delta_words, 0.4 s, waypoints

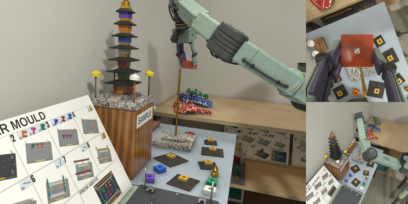R 158 73 1229, 25 92 29, 76 0 -65, 49. Base. Camera 427, 1 21 98, 100 -5 0

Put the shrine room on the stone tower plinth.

R left 28 up 34 near 61 tipaway 2 ccw 22 tipright 1 close 10 B500500500
